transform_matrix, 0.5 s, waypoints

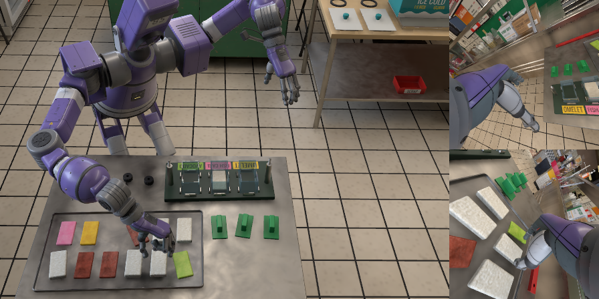R 700 -215 880, 33 -17 -93, 45 89 0, 34, tips 15 13 124, 15 81 126, 6 44 74, -10 40 66. L 500 294 1133, 0 0 -100, -100 0 0, 96, tips 15 12 123, 21 -106 124, 4 -106 125, -13 -107 122. Base. Camera 1419 -445 2019, -61 37 -70, 50 87 3
right matrix: -0.828 0.455 0.328 0.700 0.421 0.891 -0.171 -0.215 -0.370 -0.003 -0.929 0.880; gripper: 0.034; thumb: 0.015 0.013 0.124; index: 0.015 0.081 0.126; middle: 0.006 0.044 0.074; ring: -0.010 0.040 0.066
left matrix: 0.001 -1.000 0.001 0.500 -1.000 -0.001 0.000 0.294 0.000 -0.001 -1.000 1.133; gripper: 0.096; thumb: 0.015 0.012 0.123; index: 0.021 -0.106 0.124; middle: 0.004 -0.106 0.125; ring: -0.013 -0.107 0.122
base: 0.000 0.000 0.000

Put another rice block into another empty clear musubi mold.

right matrix: -0.825 0.462 0.326 0.698 0.429 0.887 -0.173 -0.214 -0.369 -0.003 -0.929 0.862; index: 0.015 0.080 0.126
left matrix: 0.001 -1.000 0.001 0.500 -1.000 -0.001 0.001 0.295 -0.001 -0.001 -1.000 1.133
